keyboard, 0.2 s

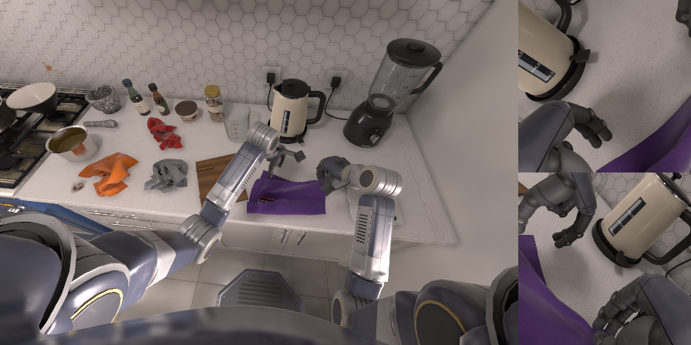R 217 577 341, -2 100 8, -28 -9 96, 0, tips 15 45 122, 21 58 125, 4 58 124, -13 55 121, -28 57 109. L 56 601 400, -9 98 -19, -45 -21 -87, 52, tips 15 -14 124, 24 -81 125, 6 -81 125, -10 -40 66, -21 -39 59. Base. Head 6 57. Camera 1095, 0 84 54, 100 0 0

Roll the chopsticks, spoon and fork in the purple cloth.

L> d1 f5 s9 k1 q1 j1 x10 thumb 1 -5 0 index 0 2 0 middle 0 2 0 little 0 0 -1
